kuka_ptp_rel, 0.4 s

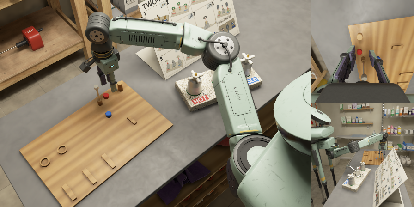R joints 43 113 -87 81 113 -97 142, 784 -2 82, -1 0 -100, -97 23 1, 38. Torso joints 581. Base. Camera 172 435 943, 40 -44 -80, -75 -66 -1

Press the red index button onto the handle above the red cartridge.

PTP_REL {A1 -2.67, A2 -2.05, A3 -1.94, A4 -0.79, A5 -2.13, A6 1.84, A7 2.74}
